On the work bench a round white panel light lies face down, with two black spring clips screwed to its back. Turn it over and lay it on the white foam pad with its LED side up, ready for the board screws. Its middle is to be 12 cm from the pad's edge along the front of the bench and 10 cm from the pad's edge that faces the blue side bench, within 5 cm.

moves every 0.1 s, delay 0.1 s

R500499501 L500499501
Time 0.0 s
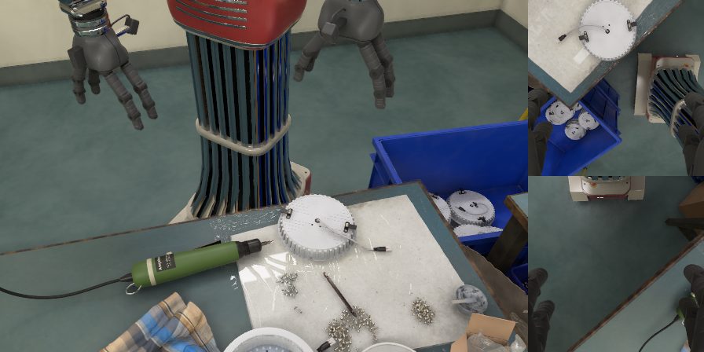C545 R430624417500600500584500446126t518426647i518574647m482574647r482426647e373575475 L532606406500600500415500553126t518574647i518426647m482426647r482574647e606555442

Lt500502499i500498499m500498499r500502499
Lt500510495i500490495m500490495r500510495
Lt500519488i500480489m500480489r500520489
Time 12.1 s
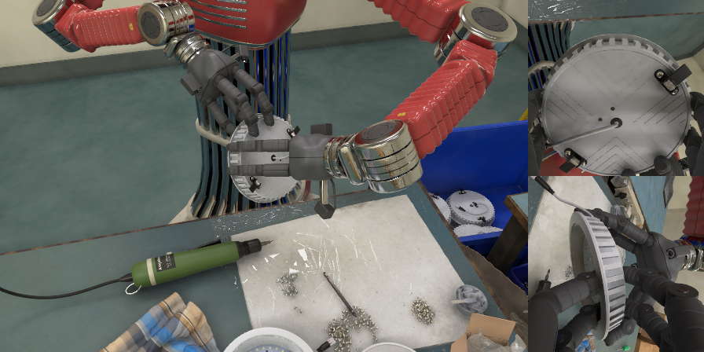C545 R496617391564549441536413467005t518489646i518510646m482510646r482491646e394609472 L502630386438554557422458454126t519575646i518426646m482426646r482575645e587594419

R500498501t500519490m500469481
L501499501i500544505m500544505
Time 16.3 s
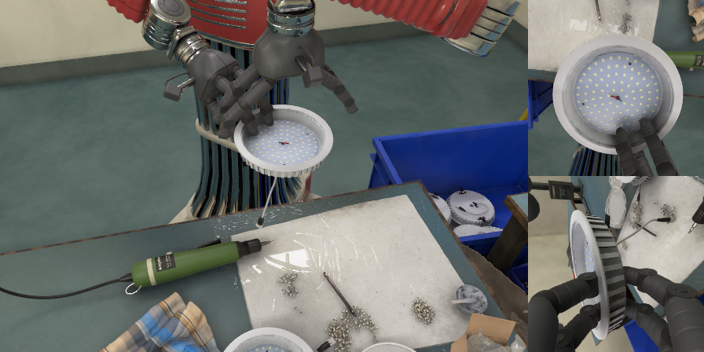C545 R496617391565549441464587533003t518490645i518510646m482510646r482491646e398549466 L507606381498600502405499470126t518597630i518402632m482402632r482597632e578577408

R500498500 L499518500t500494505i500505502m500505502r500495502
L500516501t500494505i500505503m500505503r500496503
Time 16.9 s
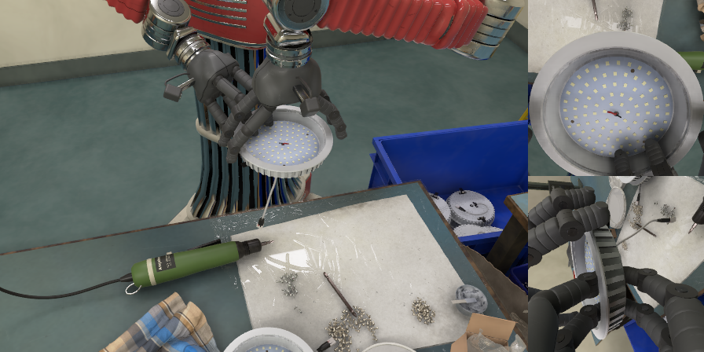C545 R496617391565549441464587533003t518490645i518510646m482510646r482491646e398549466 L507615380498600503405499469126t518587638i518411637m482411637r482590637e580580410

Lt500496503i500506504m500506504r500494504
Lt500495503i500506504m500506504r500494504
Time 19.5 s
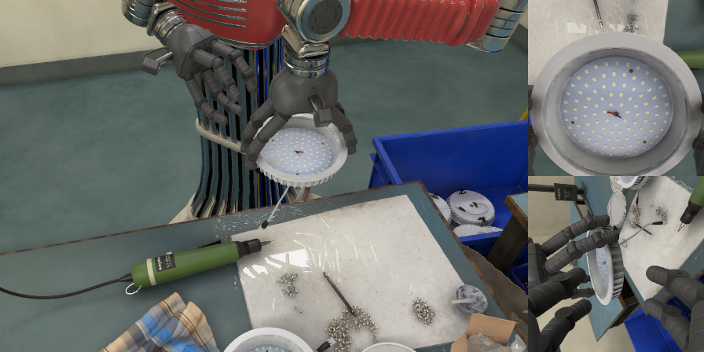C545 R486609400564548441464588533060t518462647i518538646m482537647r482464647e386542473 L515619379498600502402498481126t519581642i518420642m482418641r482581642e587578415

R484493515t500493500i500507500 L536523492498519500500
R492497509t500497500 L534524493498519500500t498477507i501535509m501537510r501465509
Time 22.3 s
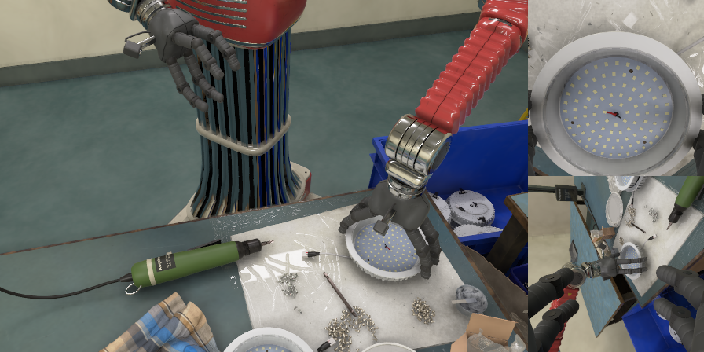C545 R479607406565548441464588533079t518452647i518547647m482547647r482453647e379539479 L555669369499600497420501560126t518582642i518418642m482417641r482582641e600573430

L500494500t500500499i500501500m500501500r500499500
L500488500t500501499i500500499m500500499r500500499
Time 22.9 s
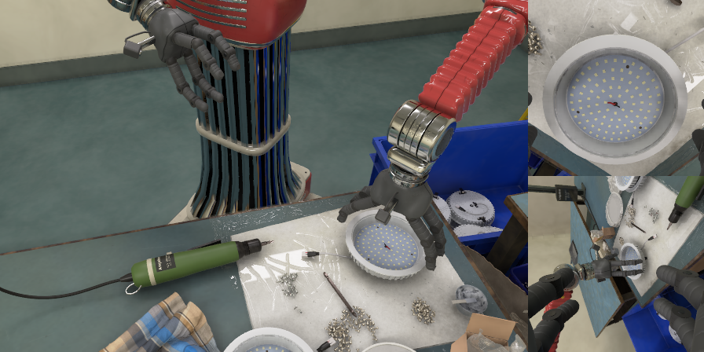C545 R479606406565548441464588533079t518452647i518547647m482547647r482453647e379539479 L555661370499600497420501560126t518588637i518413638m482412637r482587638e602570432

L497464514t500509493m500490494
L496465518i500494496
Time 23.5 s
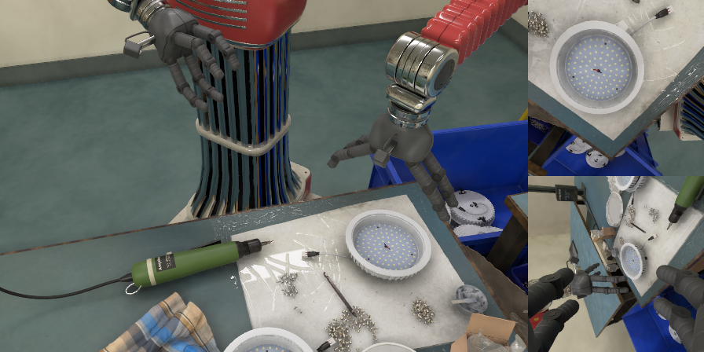C545 R479606406565548441464588533079t518452647i518547647m482547647r482453647e379539479 L552640381499600497420501560126t518601627i518397629m482397629r482602629e607562441

L497491512
L499496505
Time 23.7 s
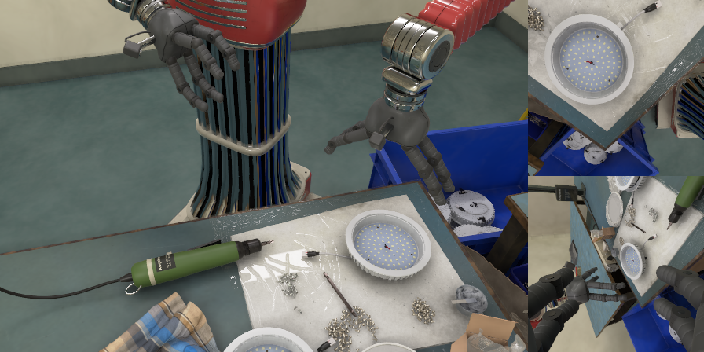C545 R479606406565548441464588533079t518452647i518547647m482547647r482453647e379539479 L551637385499600497420501560126t518601627i518397629m482397629r482602629e608560444

hold
hold
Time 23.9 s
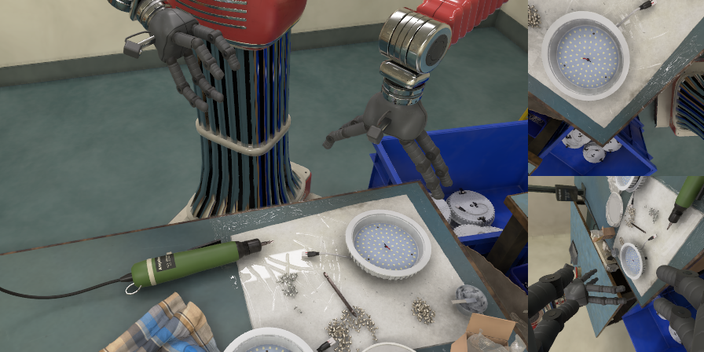C545 R479606406565548441464588533079t518452647i518547647m482547647r482453647e379539479 L550636386499600497420501560126t518601627i518397629m482397629r482602629e608560445

L500499501
hold
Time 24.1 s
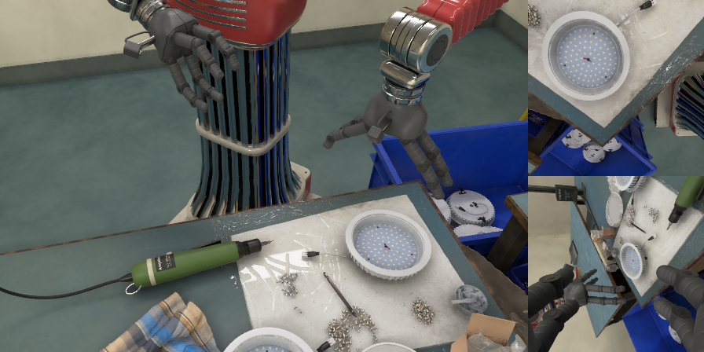C545 R479607406565548441464588533079t518452647i518547647m482547647r482453647e379539479 L551636386499600497420501560126t518601627i518397629m482397629r482602629e608560445

hold
hold
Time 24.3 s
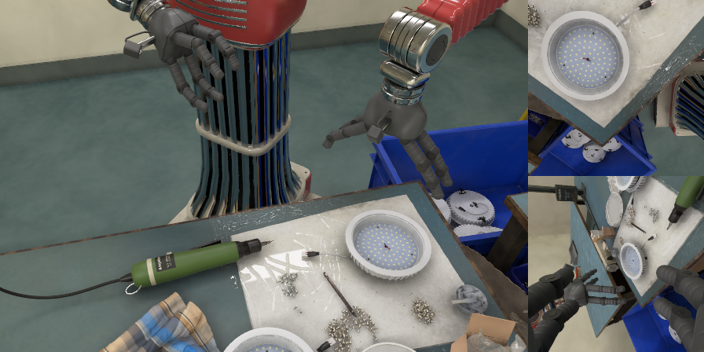C545 R479606406565548441464588533079t518452647i518547647m482547647r482453647e379539479 L550636386499600497420501560126t518601627i518397629m482397629r482602629e608560445

hold
hold
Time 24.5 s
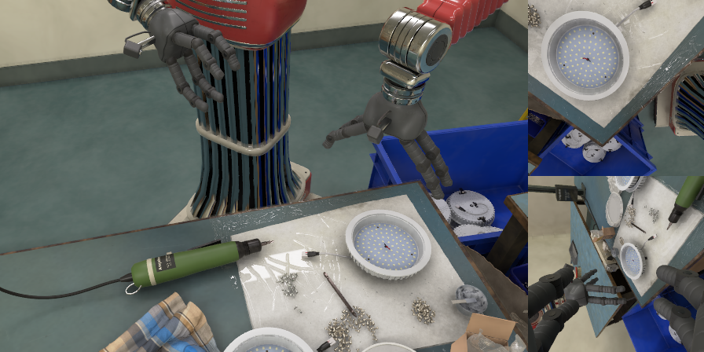C545 R479606406565548441464588533079t518452647i518547647m482547647r482453647e379539479 L550636386499600497420501560126t518601627i518397629m482397629r482602629e608560445

hold
hold
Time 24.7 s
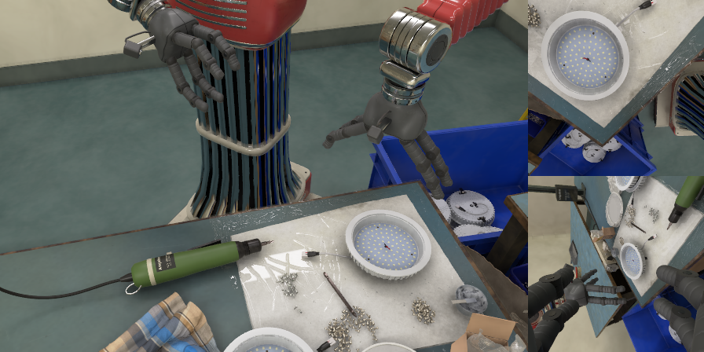C545 R479606406565548441464588533079t518452647i518547647m482547647r482453647e379539479 L550636386499600497420501560126t518601627i518397629m482397629r482602629e608560445

done
